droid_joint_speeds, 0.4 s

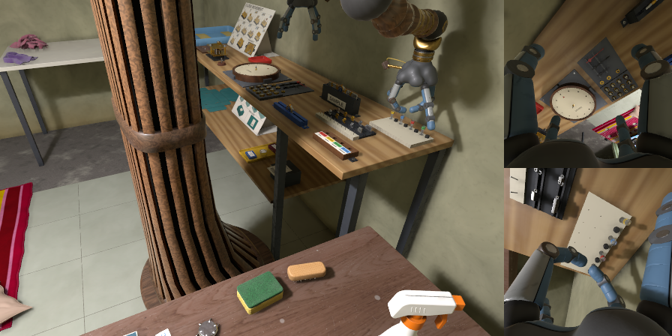R joints 43 29 -66 67 26 -80 40, 673 -286 987, 1 0 -100, 90 -43 1, 12, tips 0 -16 162, 144 0 159, 0 16 163, -146 0 158. L joints -38 35 73 89 -34 -98 53, 662 337 1145, 0 0 -100, 0 -100 0, 195, tips 0 110 179, 110 0 179, 0 -110 179, -110 0 179. Torso joints 785. Base. Camera -324 -927 1447, 42 72 -55, 87 -50 0

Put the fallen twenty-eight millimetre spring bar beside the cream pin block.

[0.03, -0.01, -0.01, 0.04, -0.01, -0.03, -0.03, 0.94, 0.000, 0.000, 0.000, 0.000, 0.000, 0.000, 0.000, 0.000, 0.000, 0.000, 0.000, 0.000, 0.00, 0.00, 0.00, 0.00, 0.00, 0.00, 0.00, 0.00, 0.000, 0.000, 0.000, 0.000, 0.000, 0.000, 0.000, 0.000, 0.000, 0.000, 0.000, 0.000, 0.000, 0.000, 0.000, 0.000]
